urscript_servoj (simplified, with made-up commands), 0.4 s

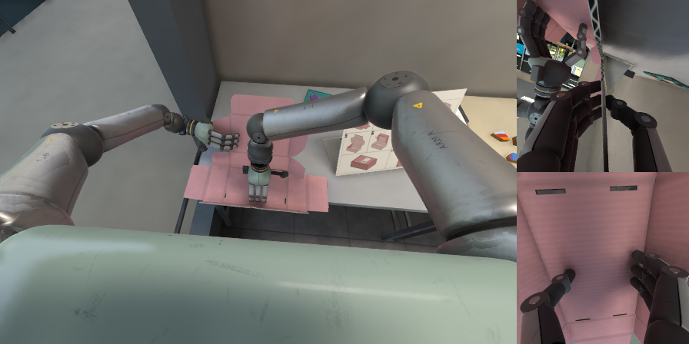R joints 82 2 -118 87 -62 -2 -4, 422 24 24, -9 0 -100, -100 1 9, 84, tips 0 -51 144, 23 50 147, 0 50 147, -23 50 146. L joints 60 36 -94 51 -33 73 -45, 572 129 121, -11 -98 -18, 95 -5 -32, 0, tips 0 10 144, 23 -8 146, 0 -5 146, -23 -2 145. Torso joints 798. Base. Head 4 62. Camera 117 6 726, 47 3 -88, 7 -100 0
right: servoj([1.4308, 0.0388, -2.0557, 1.5174, -1.0800, -0.0265, -0.0732])
right: rq_move(86)
right: set_thumb([0.000, -0.051, 0.144])
right: set_index([0.023, 0.050, 0.147])
right: set_middle([0.000, 0.050, 0.147])
right: set_ring([-0.023, 0.050, 0.146])
left: servoj([1.0509, 0.6227, -1.6328, 0.8834, -0.5687, 1.2689, -0.7869])
left: rq_move(255)
left: set_thumb([0.000, 0.010, 0.144])
left: set_index([0.023, -0.008, 0.146])
left: set_middle([0.000, -0.005, 0.146])
left: set_ring([-0.023, -0.002, 0.145])
set_torso([0.798])
set_base([0.000, 0.000, 0.0000])
set_head([0.0735, 1.0810])

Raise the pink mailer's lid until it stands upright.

right: servoj([1.4136, 0.0313, -2.0652, 1.4772, -1.0747, 0.0062, -0.1025])
right: rq_move(83)
right: set_thumb([0.000, -0.052, 0.145])
right: set_ring([-0.023, 0.051, 0.146])
left: servoj([0.9067, 0.8034, -1.4242, 1.1938, -0.5634, 1.0895, -0.7867])
left: set_thumb([0.000, -0.015, 0.129])
left: set_index([0.023, 0.002, 0.142])
left: set_middle([0.000, 0.009, 0.140])
left: set_ring([-0.023, 0.012, 0.138])
set_torso([0.797])
set_base([0.000, 0.000, 0.0003])
set_head([0.0747, 1.0801])
